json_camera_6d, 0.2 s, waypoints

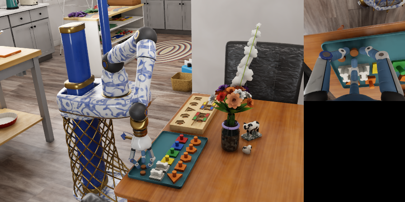R -37 271 1471, 7 91 41, 88 -25 41, 30, tips 0 -23 147, 20 11 147, -20 11 147. Base. Camera 1604, -6 -91 -41
{"arm": {"position": [-0.037, 0.271, 1.471], "rotation": [-0.478, -0.333, 0.813, 0.876, -0.253, 0.411], "gripper": 0.030, "thumb": [0.000, -0.023, 0.147], "index": [0.020, 0.011, 0.147], "middle": [-0.020, 0.011, 0.147]}, "base": [0.000, 0.000, 0.000]}

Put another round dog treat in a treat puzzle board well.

{"arm": {"position": [-0.035, 0.280, 1.475], "rotation": [-0.479, -0.331, 0.813, 0.875, -0.253, 0.413], "gripper": 0.021, "thumb": [0.000, -0.018, 0.147], "index": [0.015, 0.009, 0.147], "middle": [-0.016, 0.008, 0.147]}, "base": [0.000, 0.000, 0.000]}
